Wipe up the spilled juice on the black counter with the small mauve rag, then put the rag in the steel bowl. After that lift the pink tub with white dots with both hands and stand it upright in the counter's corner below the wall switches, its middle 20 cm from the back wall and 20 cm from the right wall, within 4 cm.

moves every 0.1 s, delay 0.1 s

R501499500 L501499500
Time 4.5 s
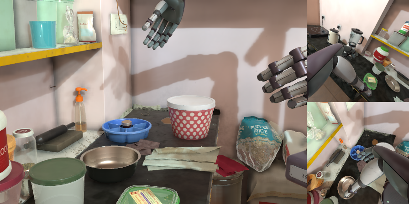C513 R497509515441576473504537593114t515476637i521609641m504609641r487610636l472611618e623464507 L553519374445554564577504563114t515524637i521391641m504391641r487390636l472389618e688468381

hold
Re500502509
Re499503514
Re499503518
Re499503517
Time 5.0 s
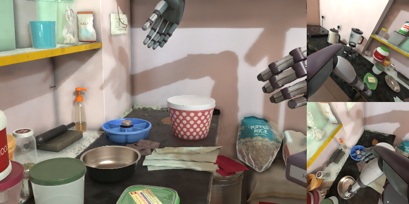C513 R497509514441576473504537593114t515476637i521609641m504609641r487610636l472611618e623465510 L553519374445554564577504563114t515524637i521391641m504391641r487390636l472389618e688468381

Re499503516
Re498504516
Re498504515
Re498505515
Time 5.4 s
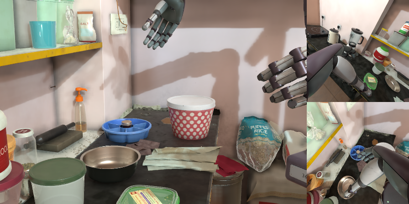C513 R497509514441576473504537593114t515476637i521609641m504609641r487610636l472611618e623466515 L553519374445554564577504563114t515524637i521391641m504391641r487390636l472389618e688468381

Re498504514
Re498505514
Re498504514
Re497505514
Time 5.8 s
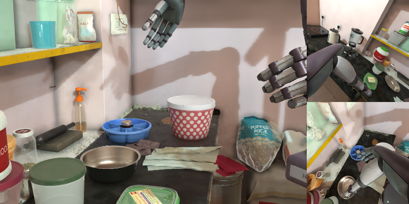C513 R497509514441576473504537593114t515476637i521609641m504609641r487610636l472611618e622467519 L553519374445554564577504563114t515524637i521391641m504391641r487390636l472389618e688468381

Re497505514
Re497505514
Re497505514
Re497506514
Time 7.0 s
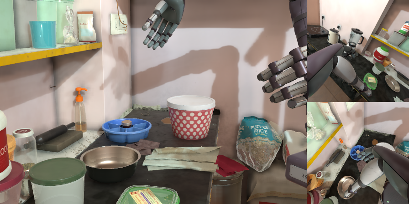C513 R497509515441576473504537593114t515476637i521609641m504609641r487610636l472611618e618473533 L553519374445554564577504563114t515524637i521391641m504391641r487390636l472389618e688468381

Re491512519
Re490513520
R501499500t500501500i500499500m500499500r500499500l500499500e489514520
R502503501501501500500t500511502i500488500m500488500r500488500l501490503e490513517
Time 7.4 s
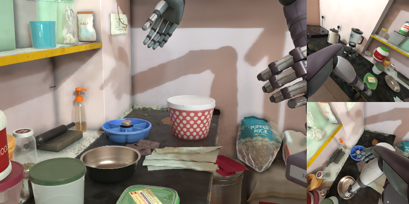C513 R497509515441576472504537593114t515476638i521609641m504609641r487610636l472611618e615477539 L553519374445554564577504563114t515524637i521391641m504391641r487390636l472389618e688468381

R502509502502501500500
R502521505504503499500t500517502i500488500m500488500r500488500l500485501
R502534508507505498500t500514500i500488500m500488500r500488500l500488500
R502548512510508496500t500512500i500488500m500488500r500488500l500490499
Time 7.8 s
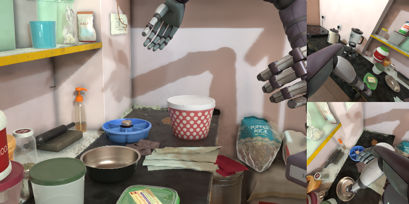C513 R497514516441577477507534594085t515494640i521594641m504594641r488595636l473593621e614479541 L553519374445554564577504563114t515524637i521391641m504391641r487390636l472389618e688468381

R502560514513509496500t500510500i500488500m500488500r500488500l500489500e494490482
R502568516514510495500t500511500i500488500m500488500r500488500l500488500e489487475
R503572517515511495500t500511500i500488500m500488500r500488500l500488500e484485466
R503573518515511495500t500508500i500488500m500488500r500488500l500489500
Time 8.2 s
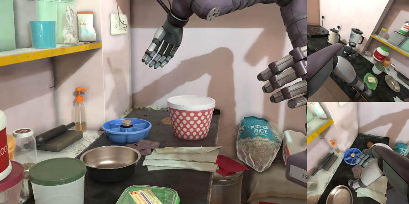C513 R497535521444582494518519596055t515507640i521578641m504578641r488578636l473579621e611475534 L553519374445554564577504563114t515524637i521391641m504391641r487390636l472389618e688468381

R503573518516511495500t500505500i500495500m500495500r500495500l500495500
R503567516514510495500t500504500i500495500m500495500r500495500l500496500
R503553512511508496500t500502500i500499500m500499500r500497500l500498500e472486420
R503538510508506497500t500504499i500493498m500495499e478489410
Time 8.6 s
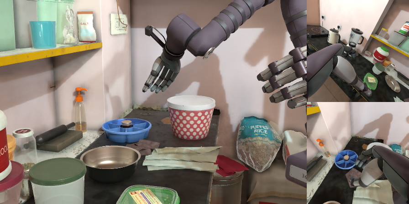C513 R498557527449585513529503596042t515513640i521570641m504571641r488571636l473573621e602470514 L553519374445554564577504563114t515524637i521391641m504391641r487390636l472389618e688468381

R502526508507505499500t500501500i500498500m500498500e482495411
R502521508506505499500t500504500i500497500e482502416
R502524509506505499500t499500500i500502501e477512420
R502534510507506498500e467525412
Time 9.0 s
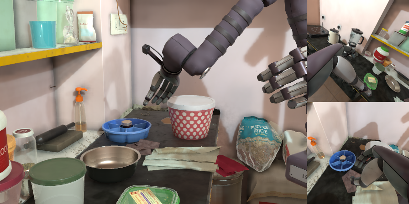C513 R499565530451585521534496594036t515516640i521567640m504569641r488569636l473572621e595469488 L553519374445554564577504563114t515524637i521391641m504391641r487390636l472389618e688469381

R501543511509507497500t500499500e458540406
R501550512511507496500e453555409
R501553513511508496500e452565420
R502550513510507496500e457566436
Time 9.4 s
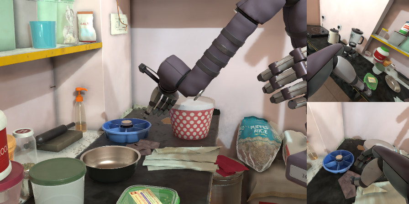C513 R499580534456583533541485590038t515515640i521568641m504569641r488569636l473572621e582483460 L553519373445554564577504563114t515524637i521391641m504391641r487390636l472389618e688469380

R502541511508506497500e466558452
R502529507506504498500e478543468
Re488526483
hold
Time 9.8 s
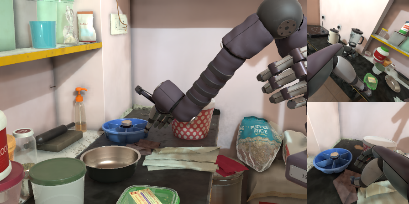C513 R499590537460582542545477586038t515515640i521568641m504569641r488569636l473572621e573499447 L553519374445554564577504563114t515524637i521391641m504391641r487390636l472389618e688469380

R501501501
L502499501
hold
hold
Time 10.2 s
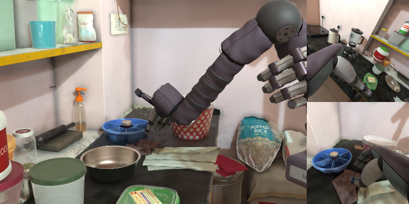C513 R499591538461582542545477586038t515515640i521568641m504569641r488569636l473572621e572500447 L553519374445554564577504563114t515524637i521391641m504391641r487390636l472389618e688469380

hold
hold
hold
R502498500
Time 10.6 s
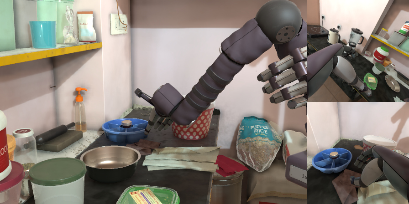C513 R499591538461582542545477586038t515515640i521568641m504569641r488569636l473572621e572500447 L553519374445554564577504563114t515524637i521391641m504391641r487390636l472389618e688469380

hold
hold
R501499501
hold
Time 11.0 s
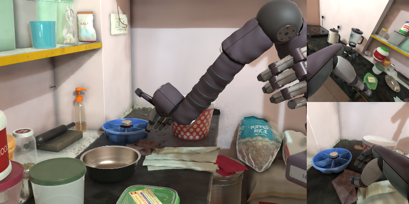C513 R500591537461582542545477586038t515515640i521568641m504569641r488569636l473572621e573499447 L553519374445554564577504563114t515524637i521391641m504391641r487390636l472389618e688469380

hold
R497505504e493510497
R493512508e487521493
R489521512e480535489
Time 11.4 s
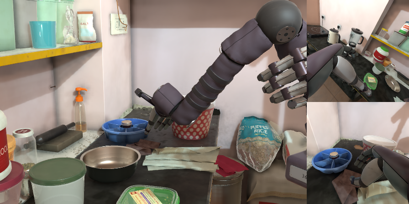C513 R499592538461582542545477586038t515515640i521568641m504569641r488569636l473572621e571502446 L553519374445554564577504563114t515524637i521391641m504391641r487390636l472389618e688469380

R487528514e477543488
R489530512e479545488
R493530509e483542489
R496525505e488535490
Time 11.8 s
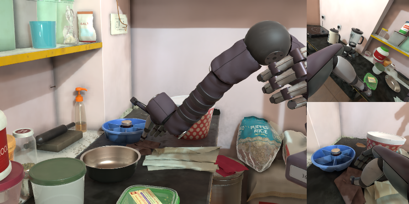C513 R495601542461582543545477586038t515515640i521568641m504569641r488569636l473572621e565515442 L553519374445554564577504563114t515524637i521391641m504391641r487390636l472389618e688469380

R498519503e492526493
R500512502e495517496
Re497509498
R501503500
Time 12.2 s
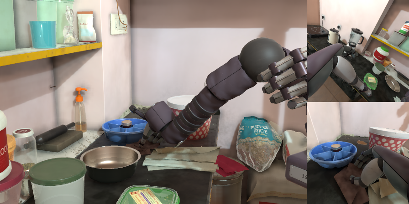C513 R494605543460581542545477586036t517517639i521568641m504569641r488569636l473572621e563521440 L553519374445554564577504563114t515524637i521391641m504391641r487390636l472389618e688469380

Rt497498500
hold
Rt496497501
Rt497503501i500495500m500495500r500495500l500495500
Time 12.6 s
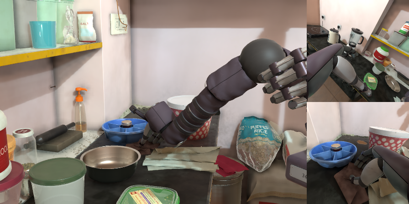C513 R494606543460581542545477586036t517517639i521568641m504569641r488569636l473572621e563521440 L553519374445554564577504563114t515524637i521391641m504391641r487390636l472389618e688468380

hold
R501503501501501499500t498504500i500495500m500495500r500495500l500495500
Rt498504500i500495500m500495500r500495500l500495500
R501502500502501499500t498504500i500495500m500495500r500495500l500495500
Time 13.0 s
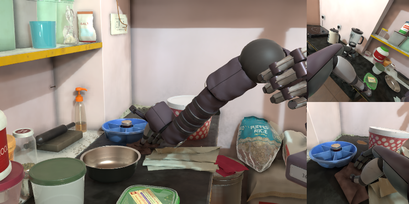C513 R494606543461581543546477586025t517522640i521562641m504563641r488565636l473566621e563521440 L553519374445554564577504563114t515524637i521391641m504391641r487390636l472389618e688468380

R500502500501500499500t498503500i500495500m500495500r500495500l500495500
R500503499501500499500t498504500i500495500m500495500r500495500l500495500
R500503499501500499500t498504500i500495500m500495500r500494500l500495500
R500502499502500499500t499504500i500495500m500495500l500495500
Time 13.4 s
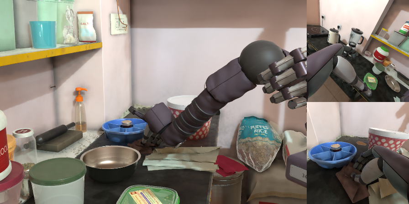C513 R495605543462581545546474585014t516527640i521556641m504556641r488563637l473559621e562522440 L553519374445554564577504563114t515524637i521391641m504391641r487390636l472389618e688468380

R500503499502500499500t499504500i500495500m500495500r500494499l500495500
R499503499502500499500t499504500i500495500m500495500r500493499l500495500
R499503499502500499500t499504500i500495500m500495500l500495500
R499503498502500499500t500504500i500495500m500495500r500498499l500495500
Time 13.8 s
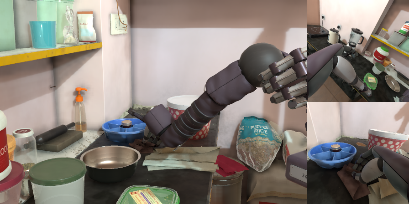C513 R495606543464580547545471584003t515532640i521550641m504550641r488561637l473553621e562524440 L553519374445554564577504563114t515524637i521391641m504391641r487390636l472389618e688468380

R499503498503500499500t500504500i500494500m500494500l500495500
R500503498503500499500t500505500i500493500m500494500l500495500
R500503499503500498500t500505500i500494499m500494499l500495500
R500503499503499498500t500507500
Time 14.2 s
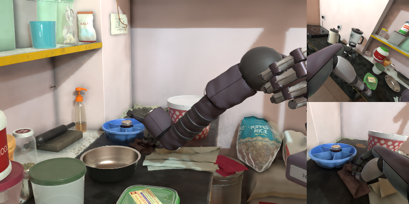C513 R495605543465579550545467583000t515533641i522546643m504547642r488560636l473547621e562526438 L554519374445554564577504563114t515524637i521391641m504391641r487390636l472389618e688468380

R500504499503499498500t501510497i498492496m500495497
Rt502525490i497484492m501491495r500497499
Rt504538482i495476487m501486493r500496498
R500503500t505541479i495474485m501485492r500495498
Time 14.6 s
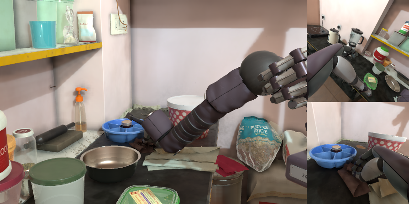C513 R495606543466578552544464582000t515536640i523545642m504547641r488558635l473545621e562528437 L553519374445554564577504563114t515524637i521391641m504391641r487390636l472389618e688468381

R500503500500500500500i493476486
hold
Rr500499500
Ri494476486r500499500
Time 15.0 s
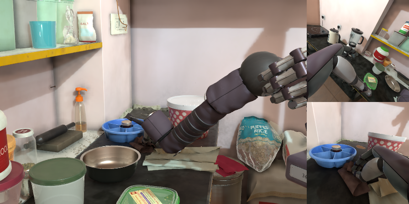C513 R495606543467578552544464582000t515537640i523545642m506547641r488555634l473545621e562528437 L553519374445554564577504563114t515524637i521391641m504391641r487390636l472389618e688468380

hold
Rr500499500
hold
R500500501
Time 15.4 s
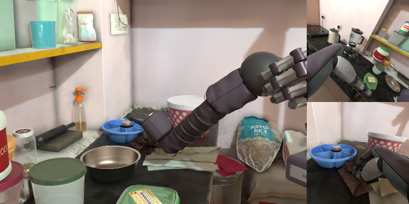C513 R495606543467578552544464582000t515537640i522546642m506547641r488554634l473545621e562528437 L553519374445554564577504563114t515524637i521391641m504391641r487390636l472389618e688468380

R500497501
R500492501e502497499
R500481500r500499500e506496495
R500467500t504532485i495479489m499487494e510493492
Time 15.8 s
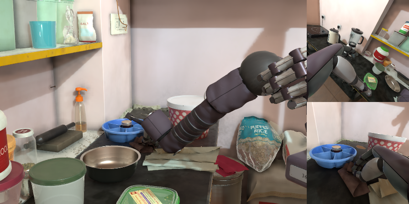C513 R494604543467579552544464582000t515537640i522546642m506547642r488554634l473545621e563527437 L553519374445554564577504563114t515524637i521391641m504391641r487390636l472389618e688468380

R501453501t503525490i496483492m499489495r500500501e512484494
R501442503499501500500t502519493i497486493m499491496r500501501
R503439511498502499500m501491496
R506440521495504498500
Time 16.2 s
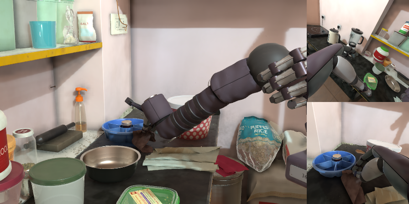C513 R495589544467579552544465582000t514537640i523545642m503547642r488554635l473545621e567520437 L553519374445554564577504563114t515524637i521391641m504391641r487390636l472389618e688468380

R509447535492506496500
R512454550488508494500
R514462561486510493500
R516468568484511493500
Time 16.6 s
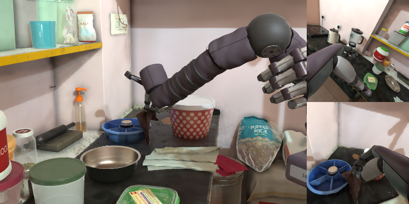C513 R498574556475586545549471582000t514537640i524544642m504547642r488554635l473545621e566503451 L553519374445554564577504563114t515524637i521391641m504391641r487390636l472389618e688468380

R516477569485510494500
R515486569487509495500
R513497567489507496500
R511506564491506496500
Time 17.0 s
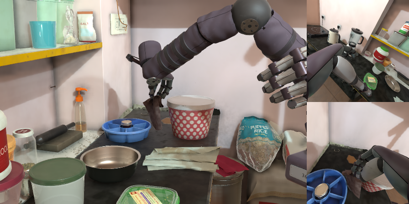C513 R503569576485593534556480581000t514537640i524544642m504547642r488554635l473545621e562495474 L553519374445554564577504563114t515524637i521391641m504391641r487390636l472389618e688468380

R511513563493505497500
R510517562494504497500
R510518558495503498500t503521492m500490495
R509517553495503499500t503525490i495485492m500489494r500499500
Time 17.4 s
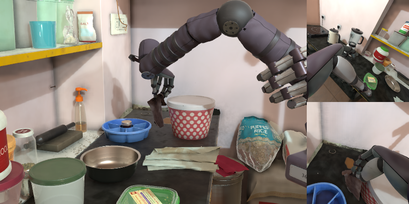C513 R506574595490596527559484579000t514537640i524544642m504547642r488554635l473545621e556499491 L553519374445554564577504563114t515524637i521391641m504391641r487390636l472389618e688468381

R508513543496502499500t504529488i494483491m501488494
R506509532497502499500t505532485i494482490m502487493r500498499
R504505520t504530485m502485492r500498499
R503502510t503522490i495489494m501486493r500499500
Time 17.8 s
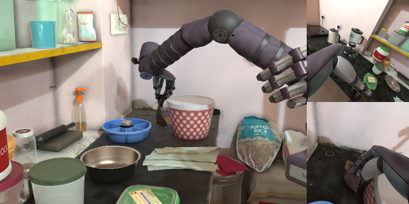C513 R508578607492597523561486578000t515544638i522539640m503549643r488552634l473545621e554503502 L553519374445554564577504563114t515524637i521391641m504391641r487390636l472389618e688468381

Rt502514494i497492496m501488494r500501501
Rt503512495i498492496r500501501
hold
hold
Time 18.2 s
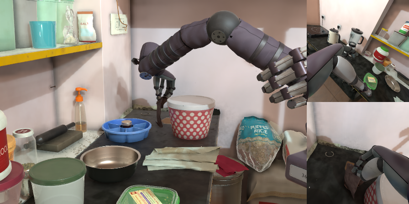C513 R508578608492597523561486578000t513544638i521540640m502550644r488553635l473545621e554504503 L553519374445554564577504563114t515524637i521391641m504391641r487390636l472389618e688468381

R503503502r500499500
R505508505
R509516510e498505507
R513523514
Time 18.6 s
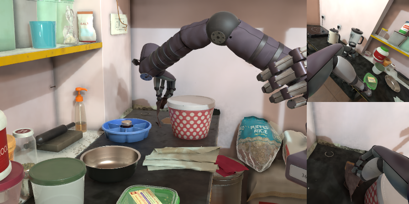C513 R509581609492597523561486578000t513544638i521540640m502550644r488552635l473545621e553505504 L553519374445554564577504563114t515524637i521391641m504391641r487390636l472389618e688468381

R516528517
R517530519
R517530520
R518529521
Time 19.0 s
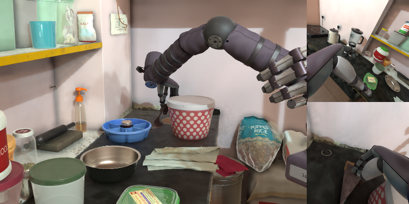C513 R514590615492597523561486578000t513544638i521540640m502550644r488552635l473545621e551508507 L553519374445554564577504563114t515524637i521391641m504391641r487390636l472389618e688468381

R519528522
R519527522
R519524522
R518521522
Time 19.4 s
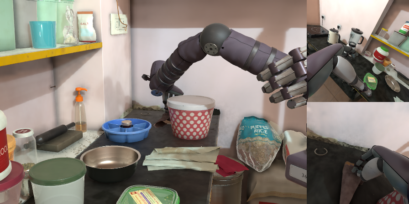C513 R519599622492597523561486578000t513544638i521540640m502550644r488552635l473545621e550514511 L553519374445554564577504563114t515524637i521391641m504391641r487390636l472389618e688468381

R518517522
R517513521
R514510517
R510507512
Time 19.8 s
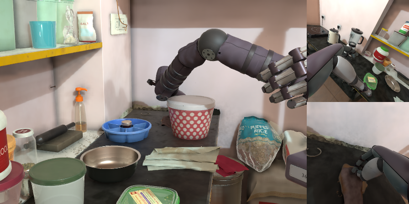C513 R524604628492597523561486578000t513544638i521540640m502550644r488552635l473545621e549517516 L553519374445554564577504563114t515524637i521391641m504391641r487390636l472389618e688468381

R507504507
hold
hold
hold
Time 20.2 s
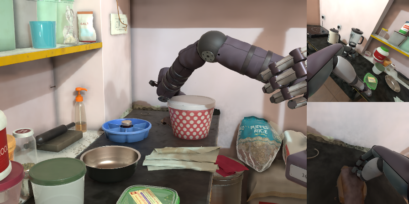C513 R525605630491597523560486578000t513544638i521540640m502550644r488552635l473545621e549518517 L553519374445554564577504563114t515524637i521391641m504391641r487390636l472389618e688468381

R503500500
hold
hold
Rt504510496i499494497m502488494l500501500
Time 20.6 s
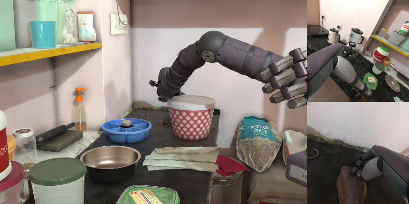C513 R525605630491597523561486578000t513544638i521540640m502550644r488552635l473545621e549518517 L553519374445554564577504563114t515524637i521391641m504391641r487390636l472389618e688468381

R503500500t503500499i500503499m502496495r500503500l499507500
R504501500t503487501i501514501m501505496r500506501l500512500
Rt502482502i502517501m501508496r500507501l500515500
R504499500t503478504m501506497
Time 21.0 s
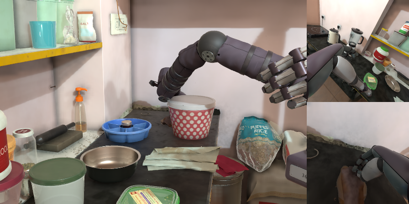C513 R526605630491597524561486578000t513537637i522549640m503555641r488557636l472556621e549518517 L553519374445554564577504563114t515524637i521391641m504391641r487390636l472389618e688468381

R504495499i499509501
R504487499t501496500
R503480499499500500500t500501500
R500478497496497502500i500501500
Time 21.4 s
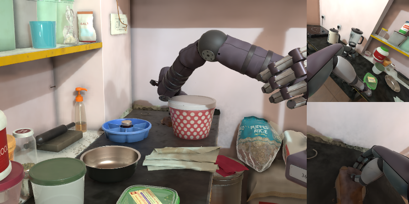C513 R527603630492597523561486578019t515524640i521558641m504559640r488559636l472561621e550516517 L553519374445554564577504563114t515524637i521391641m504391641r487390636l472389618e688468381

R499482495492494503500m500499500
R497489493488490505500
R497493493486488506500
R496495492485486507500
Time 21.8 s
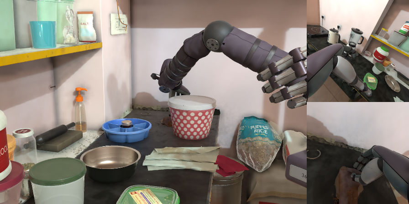C513 R525599628486598512554497584018t515525640i521559641m504558640r488559636l472561621e556508521 L553519374445554564577504563114t515524637i521391641m504391641r487390636l472389618e688468381

R496496492484486507500
R496496493486487506500
R497496494489490505500
R498496496493493504500
